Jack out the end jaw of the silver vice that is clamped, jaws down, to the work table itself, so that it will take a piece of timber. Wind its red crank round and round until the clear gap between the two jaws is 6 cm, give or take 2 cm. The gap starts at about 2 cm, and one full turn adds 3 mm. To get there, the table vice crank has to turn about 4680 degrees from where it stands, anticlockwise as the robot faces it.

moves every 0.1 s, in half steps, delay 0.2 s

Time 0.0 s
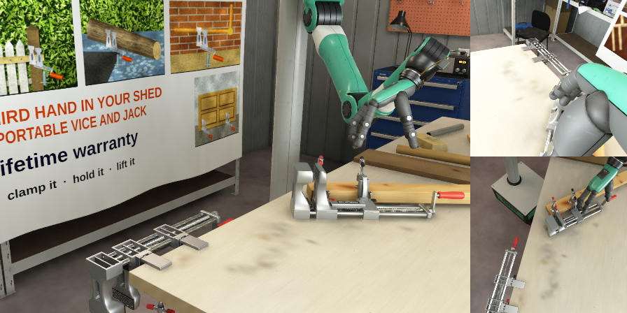C517 R594583559500594465400500499119t521486652i530630654m506630655

hold
Rt509505502i500504498m500501500
Rt546532501i502518492m500511498
Rt571569484i504529484m500528494
Rt561599459i506535476m500542485
Rt513605442i506531473m501544475
Rt479576454i504520481m501524483
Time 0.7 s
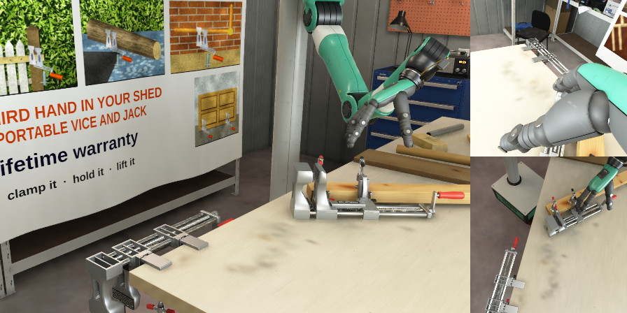C517 R594583559500594465400500499086t595551638i534656640m506659648

Rt477537477i501506493m501512489
Rt487511495i501502497m500502498
Rt497495508i502492507m500471519
Rt490485517i503480515m500400520
Rt479478520i503477516m501371471
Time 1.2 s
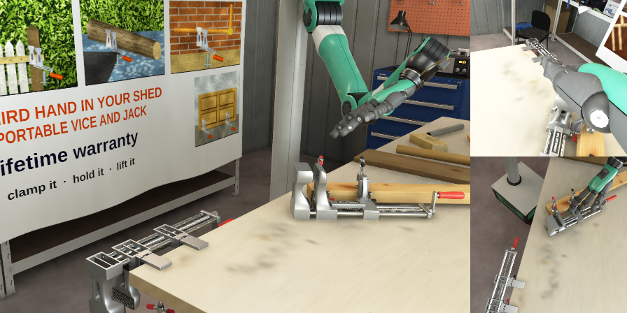C517 R594583559500594465400500499030t576623597i537668630m506679636

Rt473478514i502477512m501406428
Rt478487506i501488505
Rt489497498i500494502
Rt496500498i500501498m500500493
Rt499500500i501504497
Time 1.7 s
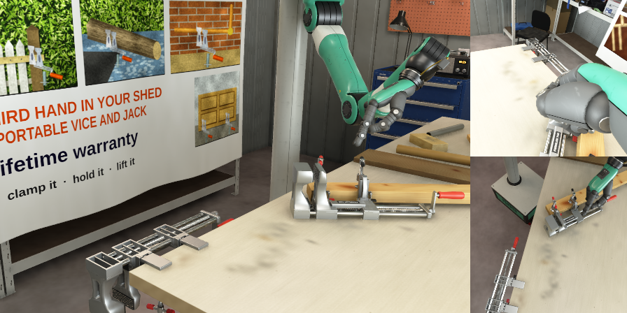C517 R594583559500594465400500499000t545598617i539632653m507550582

R490492495500498502500t500499500i501504497
R475482490498494504500t500498500i501504497
R457470483496490506500i501504497
R442460477495488510500i501504497
R428450474495486512500i500504497
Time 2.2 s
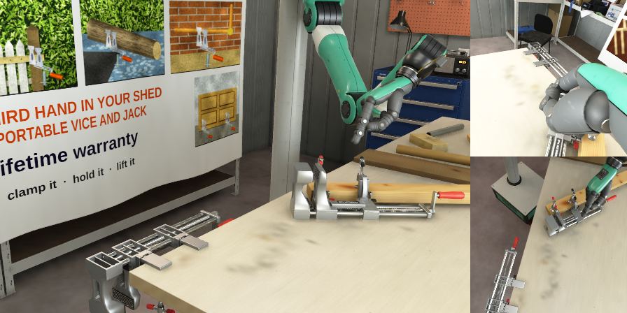C517 R590581558499593464400498496000t545596618i540632653m507550580

R422446474493482513500i500505497
R417444478495480518500i500505497
R413446481496480520500i501505497
R411448485496480522500i501505497
R410450491498478524500i501505497
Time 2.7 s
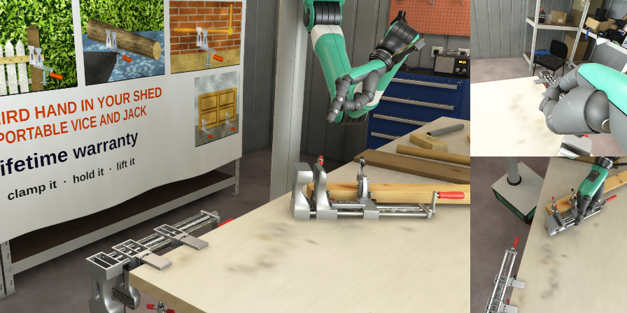C517 R566565550493591460404483478000t545596618i539631653m507550580

R410454495502476526500i501505497
R406458499504476528500i501505497
R405466507506476533500i501505497
R405472513507476535500i501505497
R406480519511474537500i500505497
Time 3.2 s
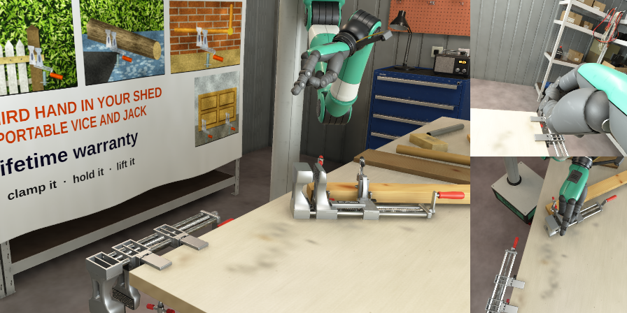C517 R543554549480589459416463459000t545596618i540631653m507550580

R408490525513474539500i500505497
R413500529515474539500i500505497
R421512534517476539500i501505497
R427522538519476540500i501505497
R433528541521476538500i501505497
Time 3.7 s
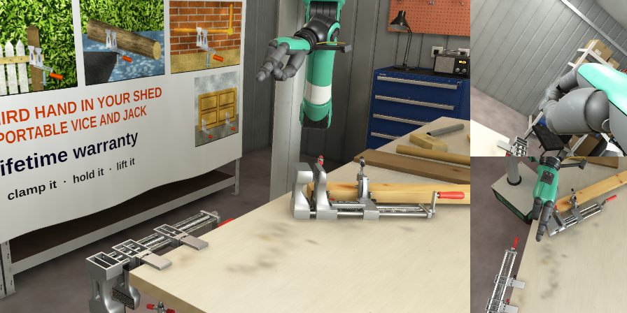C517 R515551556456582463450444434000t545596618i539631653m507550580

R438536543523478538500i501505497
R446544546523480538500i501505497
R454552549523478538500i501505497
R460556551525478538500i501505497
R466562552525480538500i501504497
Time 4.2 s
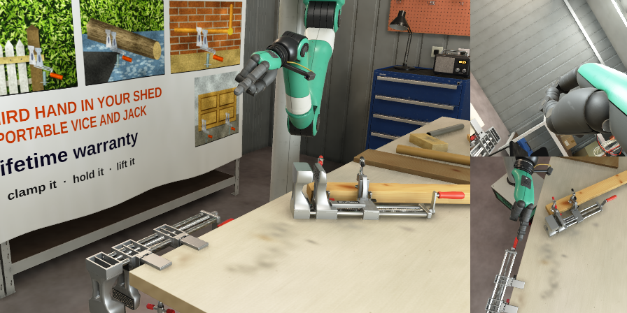C517 R498561569436570468487449415000t545596618i540631653m507550580

R472566550525480536500i500504497
R478570550525478536500i500505497
R484574553527478536500i500505497
R490576551525478536500i501505497
R496578548525476536500i501505497
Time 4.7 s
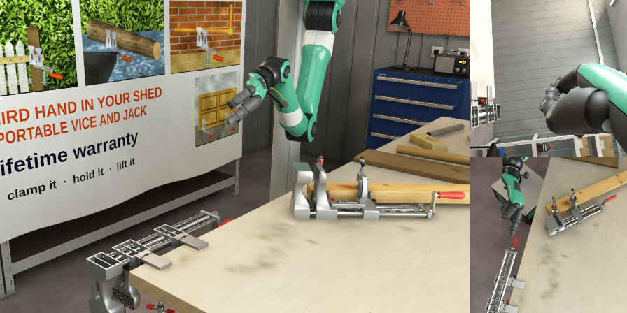C517 R490579583421551467521472406000t545596618i539631653m507550580

R505580544525476538500i501505497
R511582541523476538500i501505497
R515584535523476538500i501505497
R518586529521474538500i501505497
R525586520519474538500i501505497
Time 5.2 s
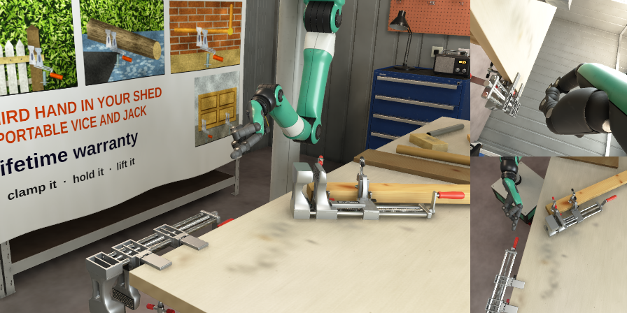C517 R491601595415530457546505411000t545596618i540631653m507550580

R527588512517474539500i500505497
R526582500515476537500i500505497
R523576490513480535500i500505497
R517562481510482531500i501505497
R514546481506486523500i501505497
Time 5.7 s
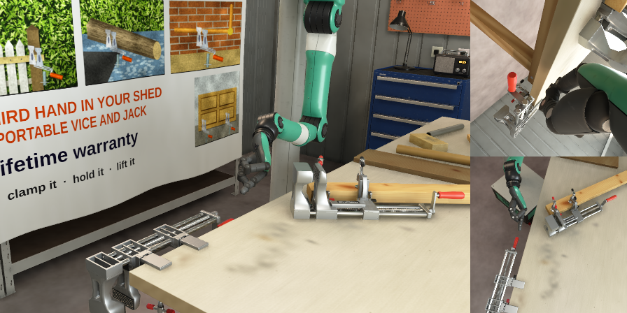C517 R498623596419507441557537427000t545596618i539631653m507550580

R509526487503492512500i501505497
R504510494i501505497
Ri501505497
R500500500500500500500i501505497
Ri501505497
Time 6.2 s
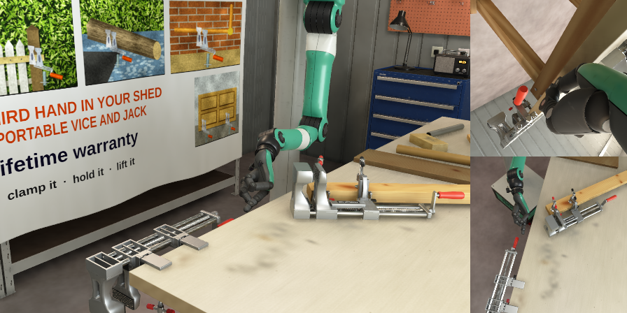C517 R501629593423500436557545431000t545596618i540631653m507550580

Ri501505497
R494508494i500505497
R485522483i500504497
R478536472i500504497
R476542468i501505497
R472538474i501505497
R467526485i501505497
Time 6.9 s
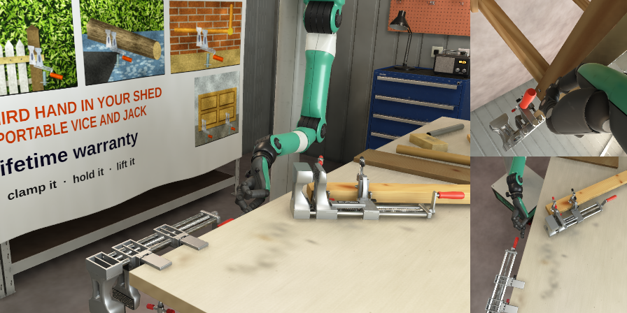C517 R496636587423500436557545431000t545596618i539631653m507550580

R466516501i501505497
R467512515i501505497
R462506527i501504497
R457498535i501504496
R451476540i501504495
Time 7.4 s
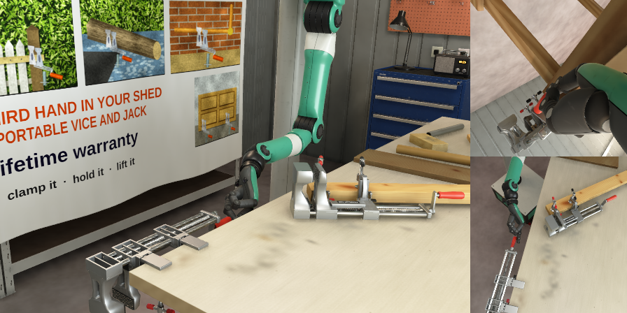C517 R487641588423500436557545431000t545596617i539633652m507550580

R447448542i501502496
R457418533i500499498
R481400515i498494501
R511404489i497493501
R537416467i497498502
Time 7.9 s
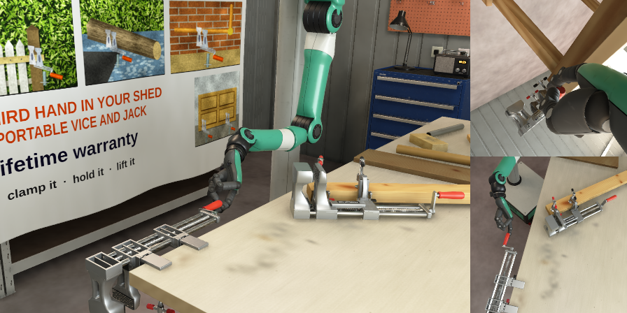C517 R477625597423500436557546432000t545596617i543638646m507550580

R558442448i497500501
R573474437498500500500i497507499
R571516439i497504500
R556550452
R534578473i499500501
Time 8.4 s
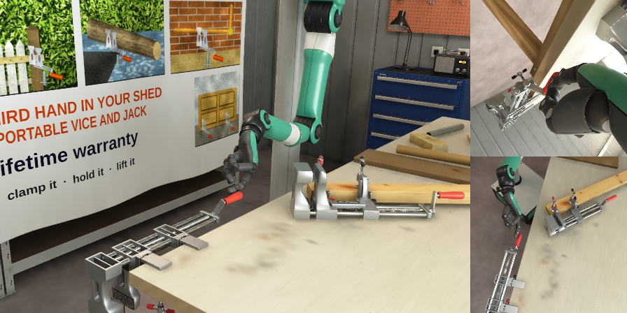C517 R490613586423500436557546432000t545596617i540638648m507550580

R513596491i500497501
R491600507i501497501
R472588524i502498501
R450558544i503498501
R431524559i503498501
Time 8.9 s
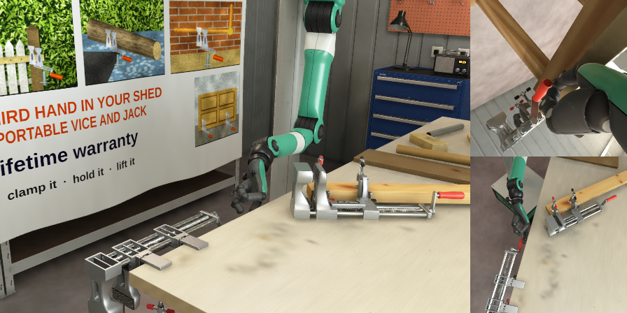C517 R493637582423500436557545431000t545596617i538636649m507550580

R425484560
R432448553
R455420535
R479404512i499496502
R509402487
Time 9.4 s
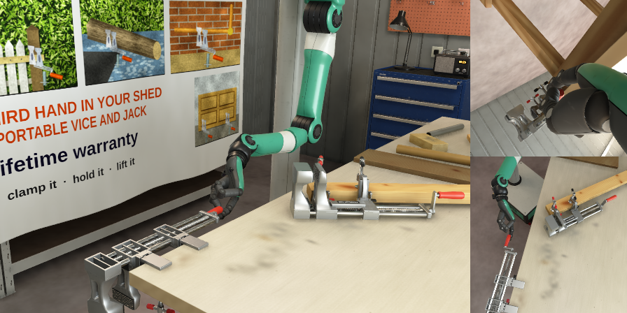C517 R477631596424500435558546432000t545596617i542637649m507550580

R537412467i497496502
R558440448i497498501
R573472435i497500500
R571512437i497500500
R556548452i498501499
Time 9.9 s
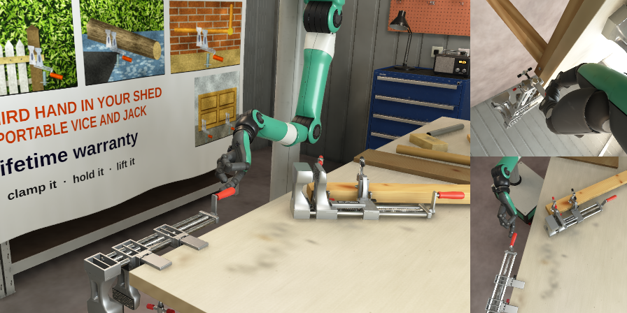C517 R485613589423500436557546432000t545596617i541632652m507550580

R534578473i499502499
R515596489
R493596508i501505498
R474586524i502505498
R451556542i503504498
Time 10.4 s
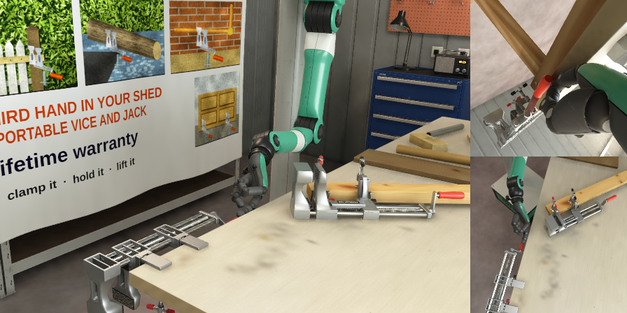C517 R494633580423500436557545431000t545596617i538634651m507550580

R431522557i503502499
R425484560
R432448553
R453420534
R481402513
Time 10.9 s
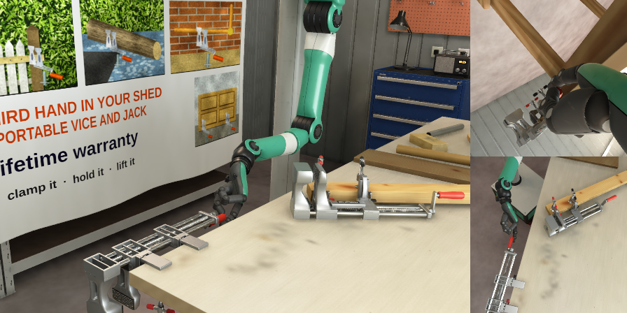C517 R480638593424500436557545432000t545596617i542641647m507550580

R511402487i498496502
R539416465i497496502
R539444465i496495502
R522472480i496496502
Ri497497501
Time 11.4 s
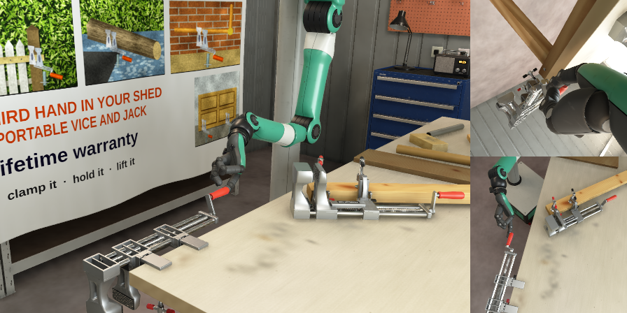C517 R481614591423500436557546432000t545596617i541636649m507550580

Ri498499501
Ri499501500
hold
R509500493i500502499
R537498469i501503499
R562504447
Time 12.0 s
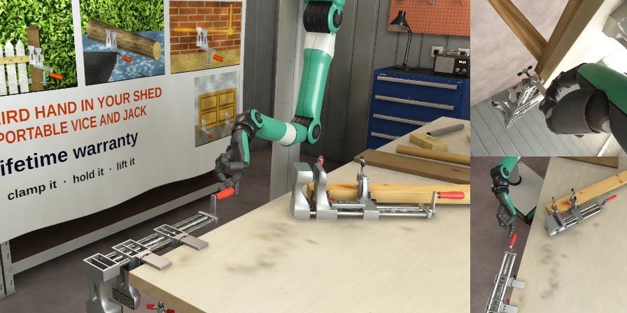C517 R482613590423500436557546432000t545596617i539633651m507550580

R562532447i501505498
R545564463
R523588482i501504498
R502596498
R481590517
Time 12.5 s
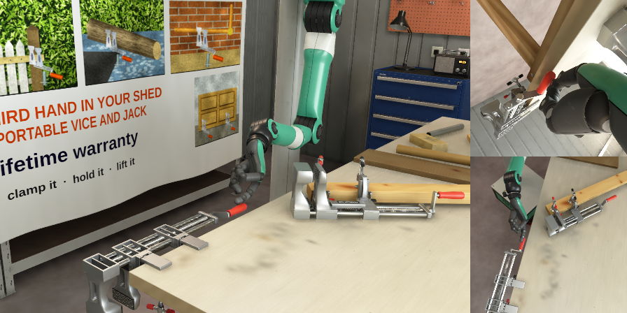C517 R495622579423500436557545431000t545596617i539636650m507550580

R461572533
R440540552i501499500
R425504560i501498501
R427464557
R442432546
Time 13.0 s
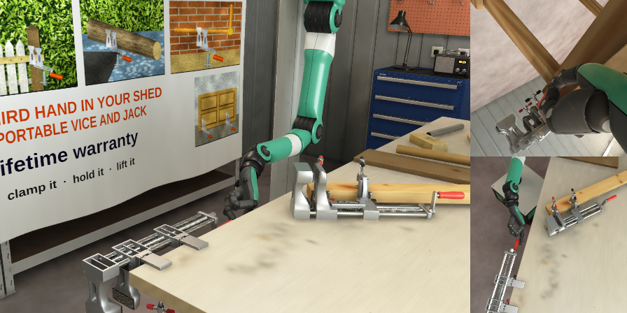C517 R485641587423500436557545432000t545596617i541641647m507550580

R468408524i498495502
R494398502i498494503
R524406476i497494502
R548422456i496495502
R567454441
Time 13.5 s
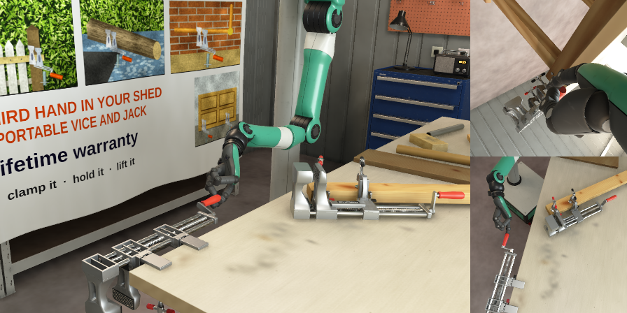C517 R476621595424500436557546432000t545596617i543637649m507550580

R573490435
R564532445i498502500
R547564462i499503499
R523588482
R504596498i501503499
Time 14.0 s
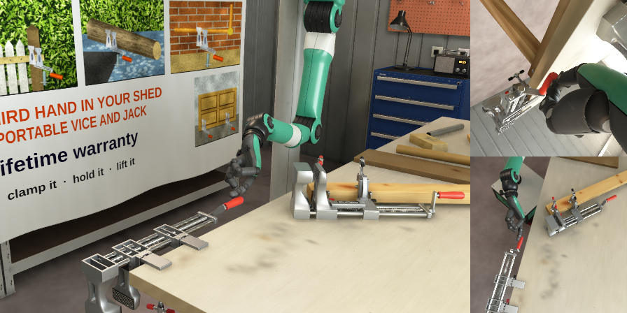C517 R492618580423500436557546431000t545596617i538632651m507550580

R483590517i502504499
R461572533i502503499
R438540549i502502499
R425504560i502501499
R429464557i502498500
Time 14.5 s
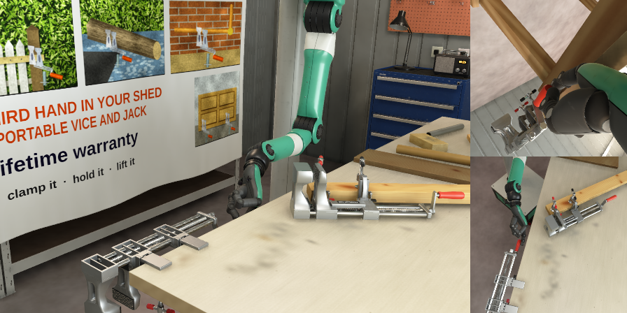C517 R489640583423500436557545431000t545596617i539638649m507550580

R442432546i501496501
R466410523
R494400502
R524406476i497497502
R548422456i496496502
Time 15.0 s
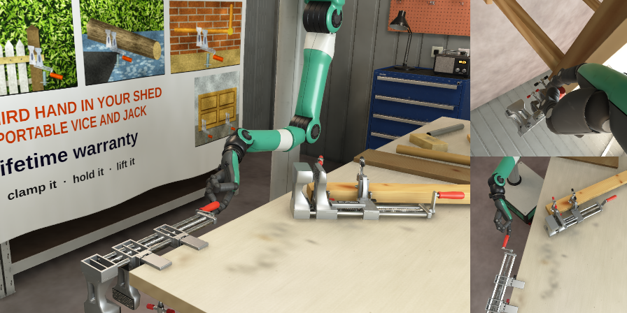C517 R475626595424500435557546432000t545596617i543639648m507550580

R567456441i496496502
R575492438i496497501
R564534447i498500500
R547566462
R524588480
